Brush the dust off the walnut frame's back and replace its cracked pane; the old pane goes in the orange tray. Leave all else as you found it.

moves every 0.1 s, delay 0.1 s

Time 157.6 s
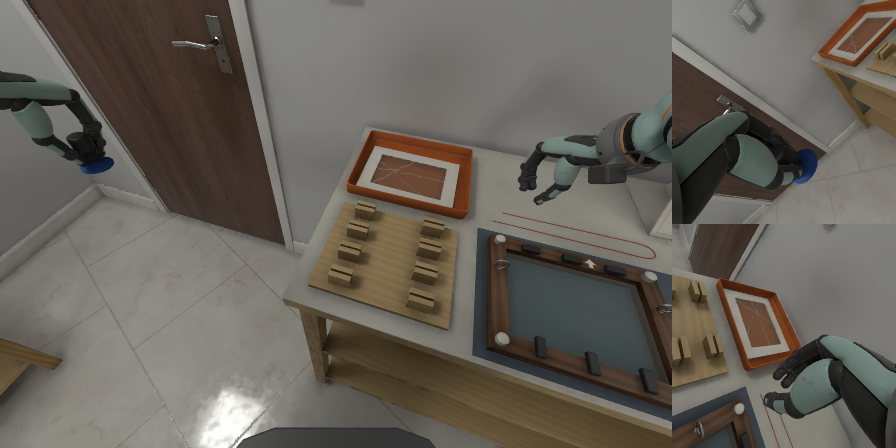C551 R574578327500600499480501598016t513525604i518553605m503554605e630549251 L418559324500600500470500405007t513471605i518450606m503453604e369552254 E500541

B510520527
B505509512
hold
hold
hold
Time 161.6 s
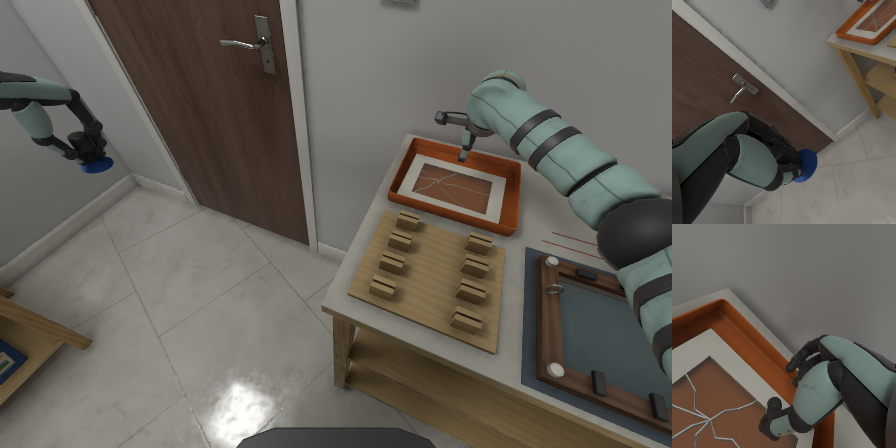C551 R572608388499600498544502590023t513515590i513565591m505536562e587566296 L418558324500600500470500405005t513470604i519451605m504454604e369552255 E500541

R503510503m501500500
hold
hold
Lt504489497i498511496
R500500498
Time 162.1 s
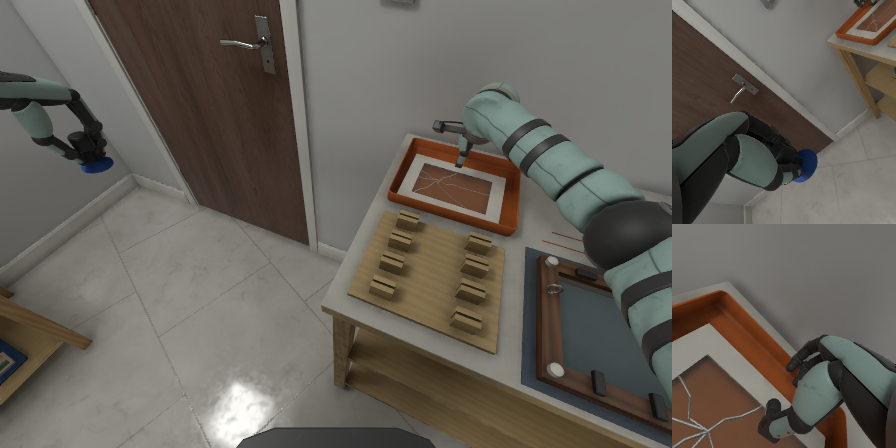C551 R573612390500600499544501590025t513514590i513565591m506537563e584568296 L418558324500600500470500405005t513470604i519451605m504454604e369552255 E500541

R500505498
R500510499
R501514499501501500500
R501515498
R501512498
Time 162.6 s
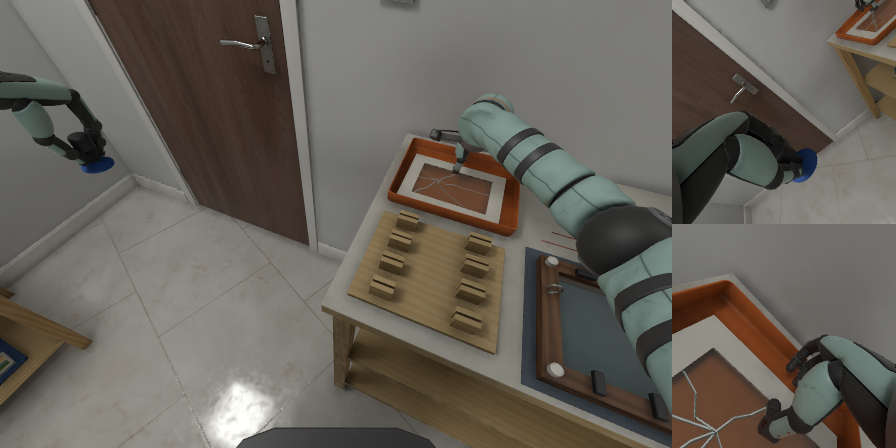C551 R573617390500600500544500590025t513514590i513565591m506537563e584570296 L418558324500600500470500405005t514470604i517450605m504454604e369552255 E500541

R500508498
R500504498
Lt501488496
hold
hold
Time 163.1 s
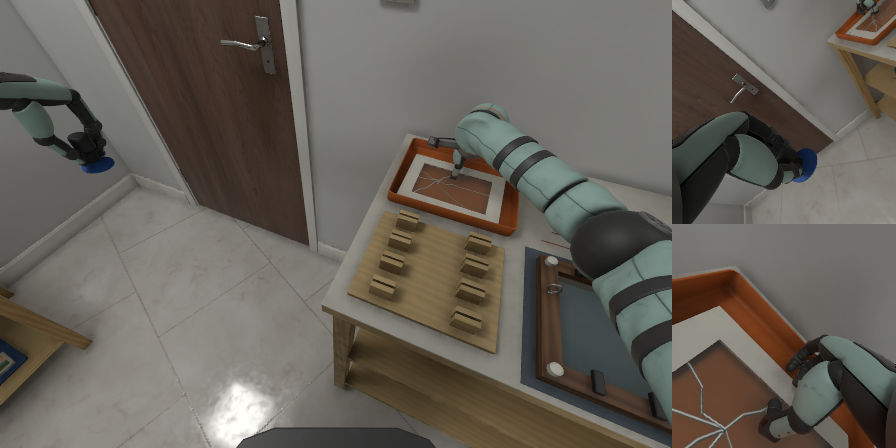C551 R573620390500600500544500590024t513514590i513565591m506537563e583572296 L418558324500600500470500405005t514470604i517450605m504454604e369552255 E500541

Rt501502500i500497500
Rt501504500i500495500
hold
Ri501495501
Ri501495501
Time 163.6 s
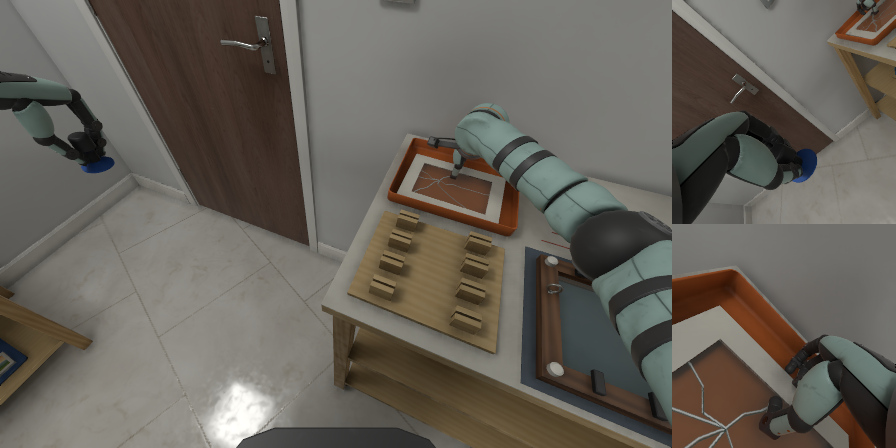C551 R573620390500600500544500590019t513517590i514561591m506537563e583572296 L418558324500600500470500405005t513470604i517450605m504454604e369552256 E500541

R501500499t501502501i501495500
Rt501503501
Rt501504501i500500499
Rt501504500
Rt500501500i500499499
Rt500501500i500496499m500500499 Lm499500501
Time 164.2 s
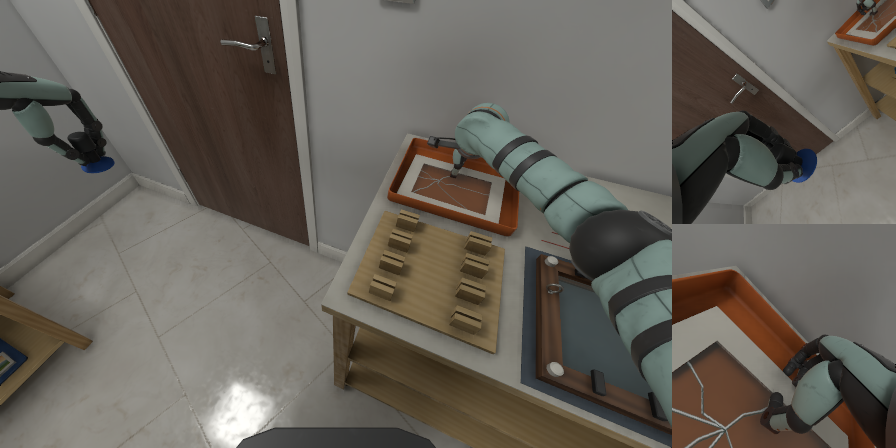C551 R573620390500600500544500590015t514520590i514558592m506537563e583572296 L418558324500600500470500405005t513470604i517450605m504454604e369553256 E500541

Rt500502500i500494499m500500497
hold
R501498498m500500497
R501495498i501495498m500500497 Lt502490497i500510497m500499500
R501492498t500502499 Lt502491497
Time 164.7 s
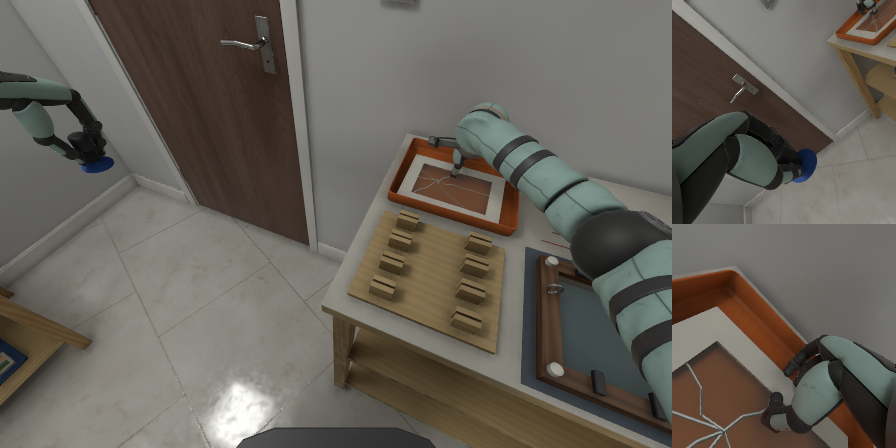C551 R573620390500600500544500590014t514520590i514557592m506537559e583571296 L418558324500600500470500405005t513470604i517450605m503454605e369552255 E500541

R500489498m500500497 Lt501492498i500509497m501501499
R500488498 Lt501493498i499508497
R500488498 Lm500501499
R501486499m500501498
R501483499 Lt502492497
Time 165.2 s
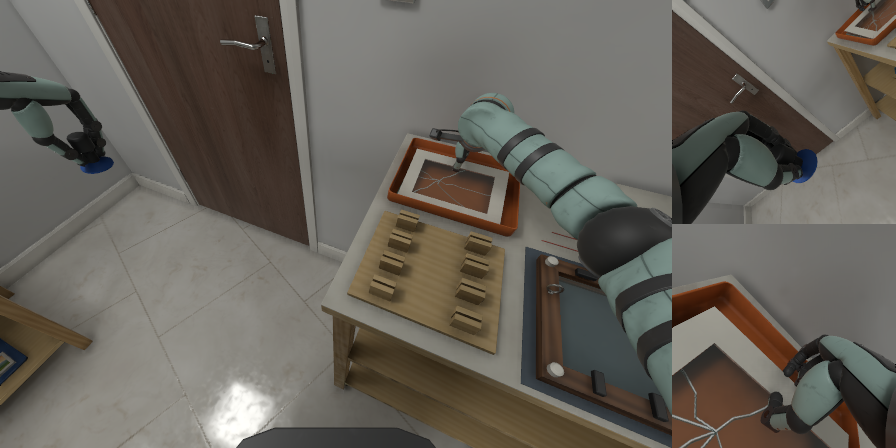C551 R573615390500600500544500590013t514520591i515556591m506537555e584570296 L418558324500600500470500405006t513471605i518450606m504454604e369552255 E500541

R500481498 Lt502490497i499509497
R500482498 Lt503489496i499510496
R501486498 Lt503488496i500511496
R501491499 Li500511496
R500495499
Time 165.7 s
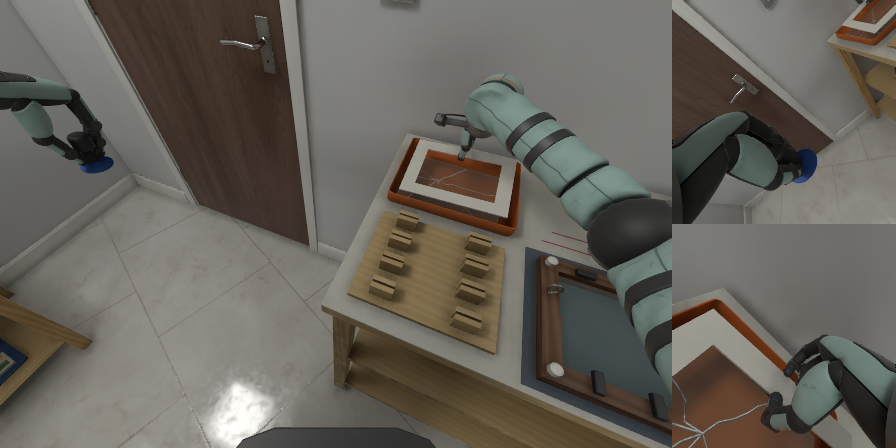C551 R573607390500600500544500590014t514520591i515556591m506538554e585567296 L418558324500600500470500405005t513470604i518451605m503454604e369552255 E500541

Lt502488496m500502499
Rt500503498i500497500
R501498498
hold
hold
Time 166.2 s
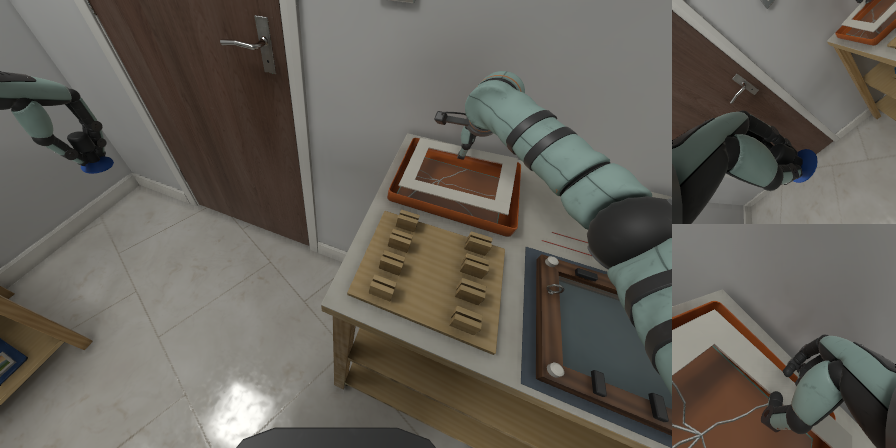C551 R573607390500600500544500590014t514521591i514556592m506538554e585566296 L418558324500600500470500405005t513470604i519451605m503454604e369552255 E500541

R500490498
R499481497
R493476492500498500500
R487475485500496500500e510493497
R479481477499495500500
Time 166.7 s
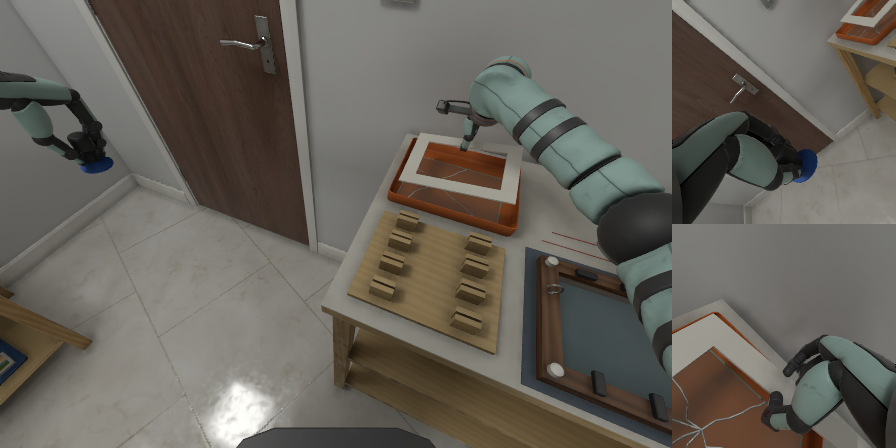C551 R571599388500600501542499591014t514521591i514556592m506538554e587565296 L418558324500600500470500405005t513470604i519451605m503454604e369552255 E500541

R474489472499494500500
R471493471499493501500 Lt503488496m501500500
R471494470499492501500
R471495470499492501500
R470495470499492501500
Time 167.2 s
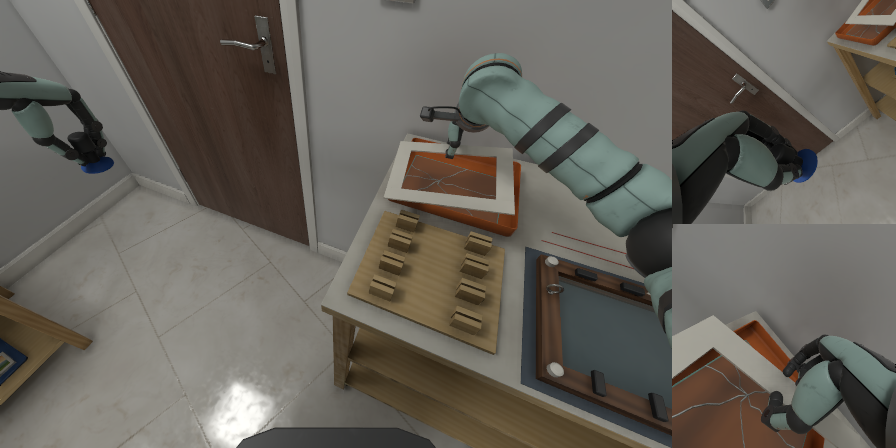C551 R556594373500600501531499595014t514521591i514556592m506538554e594566292 L418558324500600500470500405005t513470604i519451605m504454604e369552255 E500541

R470494470499492501500
R471494470498493500500
R471495470498493500500
R472495472499493501500
R477496477499494501500
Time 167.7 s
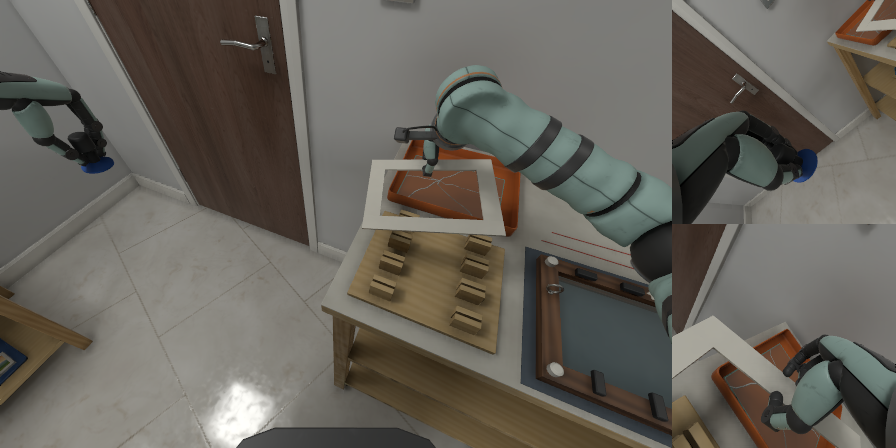C551 R540592357500600500517500599014t514521591i514556592m506538554e595567291 L418558324500600500470500405005t513470604i519451605m504454604e369552255 E500541

R484497483499496501500
R492497491
R498498497499499500500
hold
hold
